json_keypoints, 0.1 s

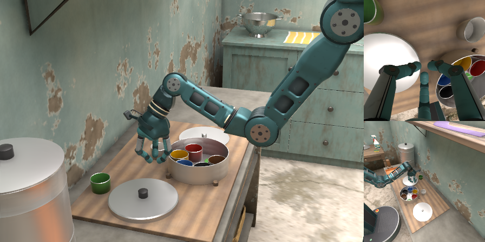R 534 151 104, 12 -13 -98, -42 -90 7, 16, tips 0 -16 152, 14 8 152, -14 8 153. Base. Camera -213 1035 758, 53 -73 -42, -81 -59 -1
{"arm": {"points": [520.1, 166.7, 222.1, 541.8, 167.5, 102.8, 526.7, 135.2, 105.1], "thumb": [0.0, -16.1, 152.1], "index": [14.2, 8.2, 152.2], "middle": [-13.9, 8.0, 152.7]}, "base": [0.0, 0.0, 0.000]}

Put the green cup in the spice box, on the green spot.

{"arm": {"points": [538.8, 216.1, 219.8, 564.7, 214.3, 101.3, 552.5, 180.3, 104.6], "thumb": [0.0, -16.2, 152.2], "index": [14.2, 8.4, 152.1], "middle": [-14.5, 8.2, 152.7]}, "base": [-0.1, 0.0, 0.000]}
